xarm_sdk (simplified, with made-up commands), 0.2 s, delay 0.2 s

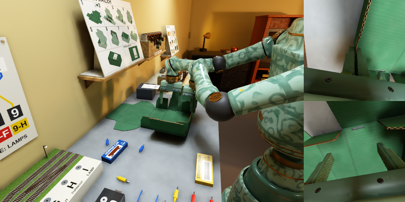R 566 -88 64, 0 10 -100, -100 1 0, 90. L 437 -31 72, 1 0 -100, 100 -1 1, 3. Base. Camera 389 749 465, 29 -86 -42, -95 -33 1
right.set_servo_cartesian([566.4, -87.8, 64.4, -179.9, 5.5, -90.6])
right.set_gripper_position(694)
left.set_servo_cartesian([437.1, -31.1, 72.4, 179.5, -0.1, 89.2])
left.set_gripper_position(20)
base.move(0.0, 0.0, 0.0)

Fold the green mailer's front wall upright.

right.set_servo_cartesian([621.3, -112.6, 100.0, -179.9, 3.4, -90.7])
left.set_servo_cartesian([437.9, -30.5, 63.0, 179.8, -0.2, 89.5])
left.set_gripper_position(2)
base.move(0.1, 0.1, 0.0)
